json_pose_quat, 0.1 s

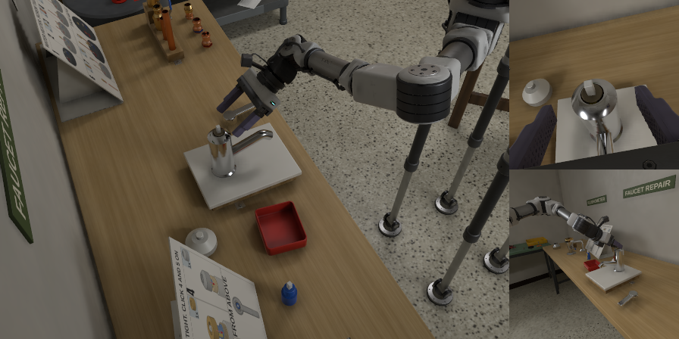R 788 -141 203, 82 2 -58, 3 -100 1, 81. Base. Camera 1055 677 1068, -23 -59 -78, -91 41 -4
{"arm": {"position": [0.788, -0.141, 0.203], "rotation": [0.004, -0.888, -0.015, -0.459], "gripper": 0.081}, "base": [0.000, 0.000, 0.000]}

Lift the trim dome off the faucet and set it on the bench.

{"arm": {"position": [0.789, -0.140, 0.201], "rotation": [0.008, -0.886, -0.014, -0.464]}}
